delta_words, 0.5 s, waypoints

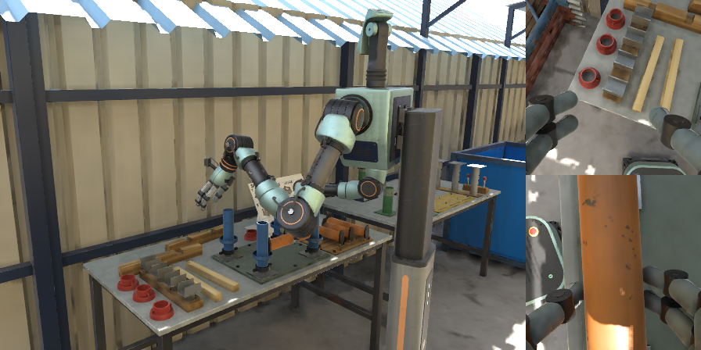R 124 703 1842, -25 94 -22, -65 0 76, 45, tips 0 -31 145, 12 32 147, -12 30 147. L -179 410 1418, -45 85 27, 51 0 86, 62, tips 0 40 145, 12 -39 146, -12 -39 146. Base. Camera 827, 0 22 98, 100 -1 0

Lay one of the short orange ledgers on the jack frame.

R right 9 up 54 away 11 cw 3 open 16t500491501i500507500m500508500 L right 0 tipaway 0 open 1t500500500i500500500m500500500 B500500500
